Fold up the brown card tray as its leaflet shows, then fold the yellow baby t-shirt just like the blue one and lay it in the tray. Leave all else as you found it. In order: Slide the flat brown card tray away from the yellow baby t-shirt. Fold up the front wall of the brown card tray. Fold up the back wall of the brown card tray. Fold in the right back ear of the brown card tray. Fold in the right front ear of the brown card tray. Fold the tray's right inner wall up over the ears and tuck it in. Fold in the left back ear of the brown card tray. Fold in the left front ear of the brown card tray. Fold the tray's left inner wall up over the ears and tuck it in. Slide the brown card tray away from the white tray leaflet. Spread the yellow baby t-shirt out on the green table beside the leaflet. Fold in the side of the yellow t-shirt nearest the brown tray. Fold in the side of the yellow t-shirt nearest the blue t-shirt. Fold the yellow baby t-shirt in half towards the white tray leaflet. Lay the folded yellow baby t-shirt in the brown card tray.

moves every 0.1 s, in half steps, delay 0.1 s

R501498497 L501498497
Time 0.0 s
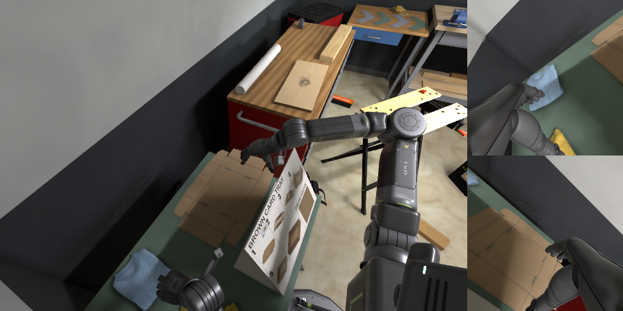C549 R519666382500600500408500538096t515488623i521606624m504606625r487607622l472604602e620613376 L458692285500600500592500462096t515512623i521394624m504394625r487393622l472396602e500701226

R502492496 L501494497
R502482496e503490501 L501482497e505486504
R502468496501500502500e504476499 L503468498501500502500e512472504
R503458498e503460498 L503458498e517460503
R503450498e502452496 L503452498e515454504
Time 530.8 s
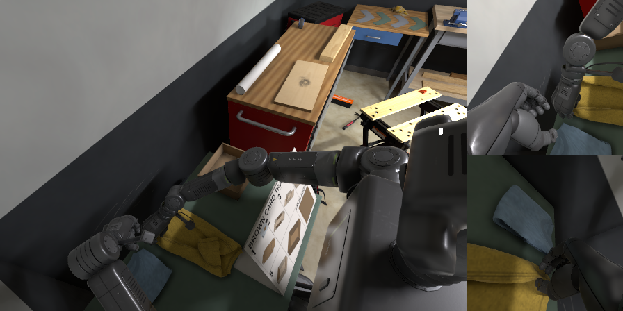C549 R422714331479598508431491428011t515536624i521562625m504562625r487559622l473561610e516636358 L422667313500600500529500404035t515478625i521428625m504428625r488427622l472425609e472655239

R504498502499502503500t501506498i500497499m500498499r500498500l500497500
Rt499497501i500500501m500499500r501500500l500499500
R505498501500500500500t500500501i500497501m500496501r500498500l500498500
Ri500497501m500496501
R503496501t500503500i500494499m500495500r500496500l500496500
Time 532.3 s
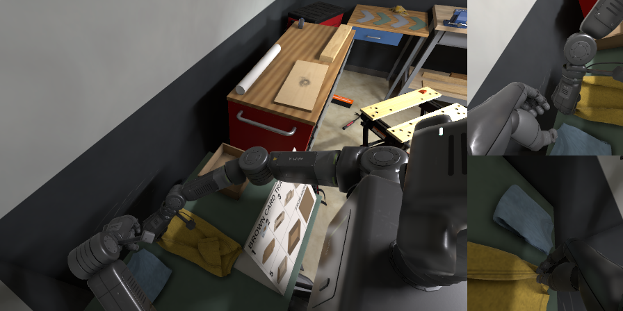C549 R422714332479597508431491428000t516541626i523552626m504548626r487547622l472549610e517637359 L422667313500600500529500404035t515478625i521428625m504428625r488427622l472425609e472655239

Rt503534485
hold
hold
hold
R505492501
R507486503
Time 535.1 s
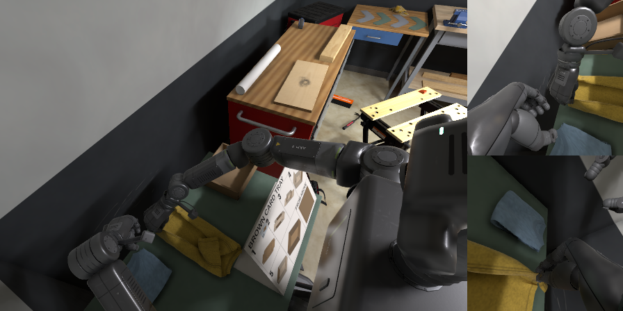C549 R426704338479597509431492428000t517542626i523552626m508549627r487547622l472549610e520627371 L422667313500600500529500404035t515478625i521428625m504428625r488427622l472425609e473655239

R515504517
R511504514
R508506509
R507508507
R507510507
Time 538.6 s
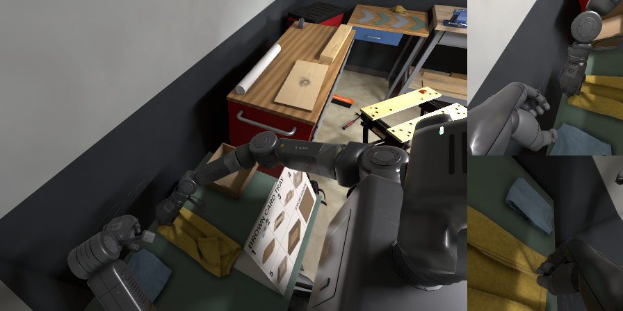C549 R431712346480598508431492428000t515539624i521553626m504555625r487554622l472556610e525634374 L422667313500600500529500404035t515478625i521428625m504428625r488427622l472425609e473655239

R507478503t500493499i500512498m500505500r500506500l500506500e500482512
R505478504t500490501i500508500m500508500r500509500l501508500e499480510
R501474502498506497500t500487501i500508500m500513500r500512500l500509500
R501472497498512492500i500505501r500510500l501508500
R498468497497516490500l500507499
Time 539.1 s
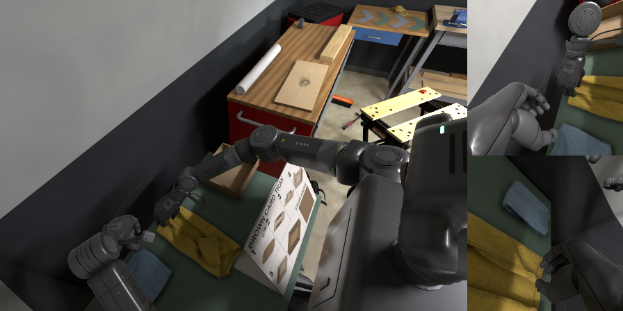C549 R431707347482598508429492430026t515527624i521569625m504567625r487566622l472566610e524628377 L422667313500600500529500404035t515478625i521428625m504428625r488427622l472425609e473655239

R500472496497514490500
R502482496497508495500
R502492499499504498500l500501500
hold
hold
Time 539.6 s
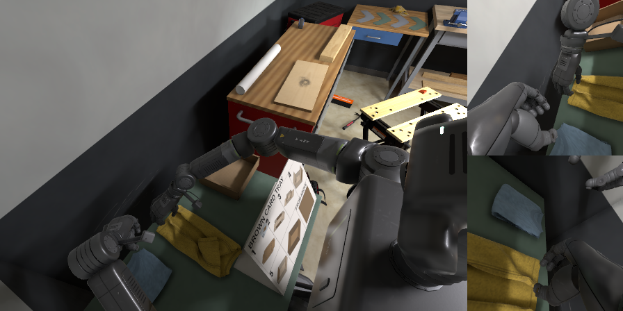C549 R431703347488599507422495437032t515524624i521570625m504570626r487570622l473572609e523623377 L422667313500600500529500404035t515478625i521428625m504428625r488427622l472425609e473655239

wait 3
R502496496
hold
R502498499
hold
hold
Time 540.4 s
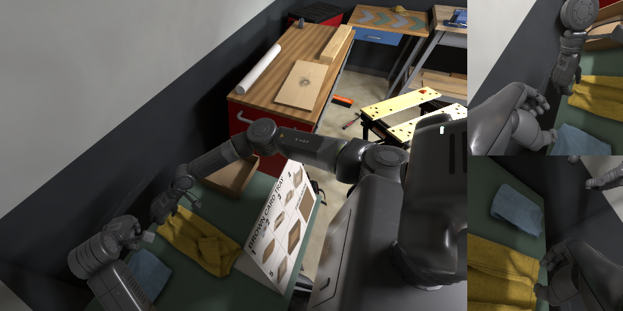C549 R431703346488599507423495437032t515523624i521570625m504570626r487570622l473572609e523623377 L422667313500600500529500404035t515478625i521428625m504428625r488427622l472425609e473655239

B500500495
B500500481
B500500463
B500500451
B500500450
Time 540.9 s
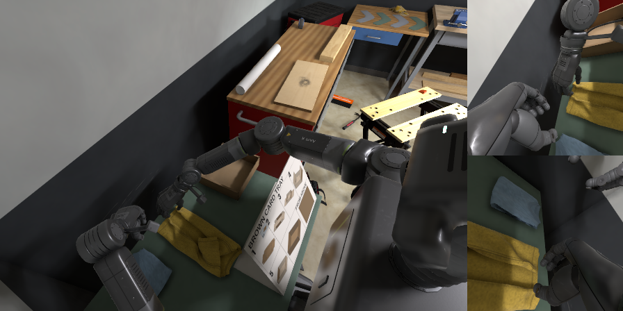C549 R438703359488599509417495445032t515523624i521570625m504570626r487570622l473572609e533623380 L426667326500600500520500402035t515478625i521428625m504428625r488427622l472425609e469655248

B500500460
B500500477
hold
hold
hold
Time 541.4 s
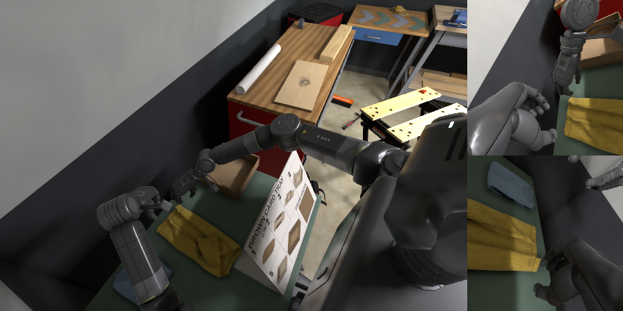C549 R445703368489599509413495452032t515523624i521570625m504570626r487570622l473572609e541624382 L431667337500600500512500401035t515478625i521428625m504428625r488427622l472425609e467655255

hold
hold
R502498499500502500500 L502504499i500501500r500501500
R498498494497508497500 L496532498500494500500
R494498487496516495500 L487566498500488497500t500499499m500501500r500502500l500501500
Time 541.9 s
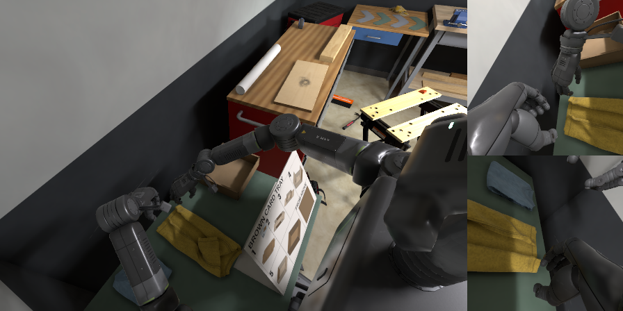C549 R445703368490599509412495454032t515523624i521570625m504570626r487570622l473572609e540623382 L430670337500600500514500401035t515478625i521429625m504428625r488428622l472425609e468656254

R492500485495522494500 L483582496502484496500i500501500
R491500487493522495500 L483584496502484496500t500498499i500501500m500502500l500502500
R491500487493522495500 L485584498500484497500t500495500i500501500m500501500
R491500487495522494500 L486582499502484499500t500499500e513516491
R491508489493524495500 L491574502502486499500t501495500i500503500m500501500e506508489
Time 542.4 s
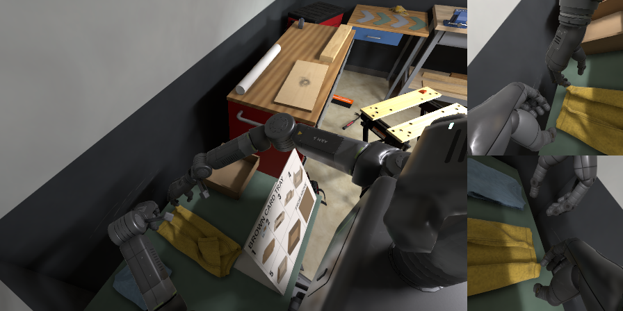C549 R442704364497600505404498472032t515523624i521570625m504570626r487570622l473572609e535619378 L426693336503600501528500404030t515474624i521430625m504430625r488429622l473427609e473661251

R489516496492524497500 L494566508500486500500t500502500i500501500m500500501e507506499
R489522499489524496500 L498560513501486502500m500500501e508506506
R490520501489524496500 L501558513501488502500i500499500m500499500e503502503
R496510498493516498500 L501532507i500499500m500500499e496496501
L501508502
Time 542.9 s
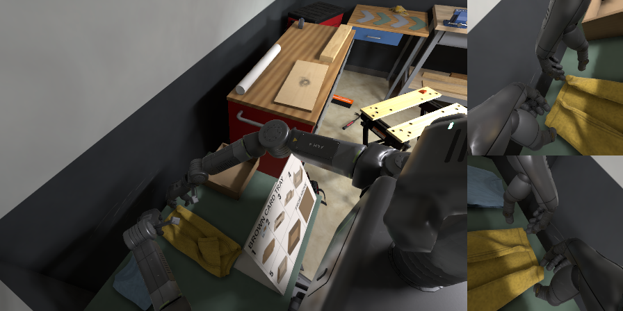C549 R439709363500600496400500493032t515523624i521570625m504570626r487570622l473572609e532622373 L424708339504600501538500407031t515476624i521431625m504430625r488429622l473427609e474662251

hold
L502498499
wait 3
R503498500
L503496500
hold
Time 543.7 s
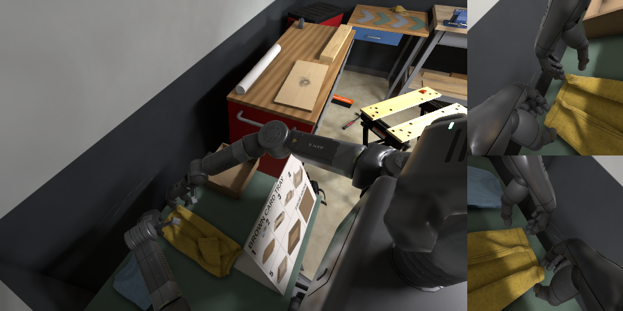C549 R439709363500600496400500493032t515523624i521570625m504570626r487570622l473572609e532622373 L424709339503600502538500407031t515476624i521430625m504430625r488429622l473427609e474662251

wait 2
R507502505 L502504499
R509508508502498499500 L502510499498498501500
R507512505 L502514499
R502514496500500500500 L503514500
R499516493 L502514499
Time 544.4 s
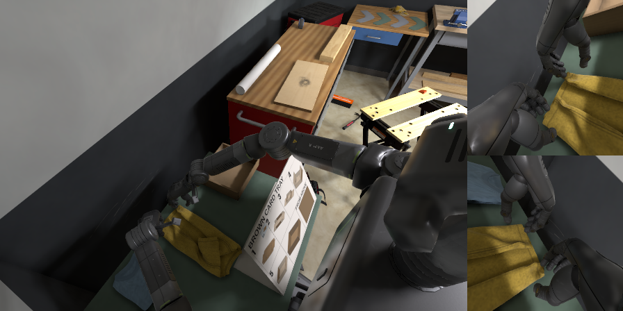C549 R440711365501600497400500492032t515523624i521570625m504570626r487570622l473572609e532625372 L424711339503600501539500408031t515476624i521430625m504430625r488429622l473427609e475663252

R499514493 L502514499
R500514494 L502514499
R500514494 L503512500
L503506500
L503500500
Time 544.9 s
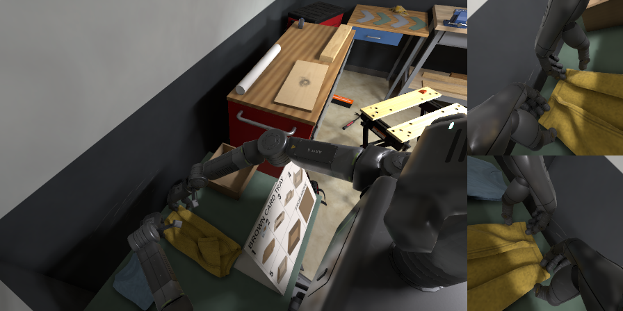C549 R439715363501600497400500492032t515523624i521570625m504570626r487570622l473572609e531629369 L424715339503600501538500408031t515476624i521430625m504430625r488429622l473427609e475663252

R503498500
Ri501499500
hold
R503500500 L502500499
hold
R503502497 L503500500
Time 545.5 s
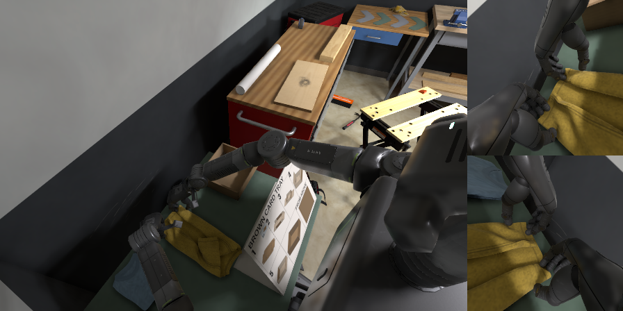C549 R439716363500600497400500492031t515523624i522569625m504570625r487570622l473572609e531629369 L424716339503600501539500408031t515476624i521430625m504430625r488429622l473427609e475663252

hold
L503500500
Rt500501500i499501500m500499500r500498500l500498500 Lt500498500i500501500m500502500r500502500l500502500
R504502499t501506499i499498500m500498499r500494500l500494500 L502500499t501493499i500503500m500501500r500506500l500505500
Rt500502500i500499500m500498500r500499500l500499500 L500500500t501485497i500507499m500503500l500505500
Rt500505499i500498500r500496500l500496500 Lt502480495i500511498m500505499r500505500l500504500
Rt500508498i500496499m500497499l500497500 L503500500t501487496i500508498r500503500l500503500
